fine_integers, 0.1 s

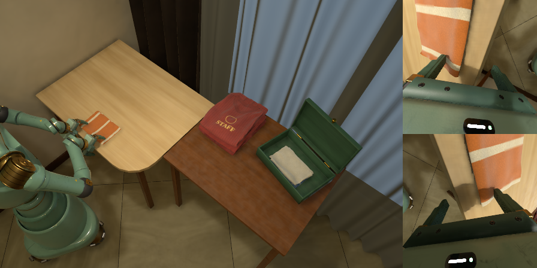R 435 -70 -6, 54 0 -84, 84 -1 54, 105. L 435 87 -7, 54 0 -84, -84 0 -54, 105. Base. Camera 97 -1120 1615, 41 34 -84, 66 -75 2
43483,-7026,-600,19031,18916,5637,10488,43485,8728,-692,-18956,19034,-5590,10508,0,0,0

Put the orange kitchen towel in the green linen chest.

43435,-7087,-792,19034,18915,5636,10488,43514,8729,-884,-18956,19032,-5586,10508,-8,0,0
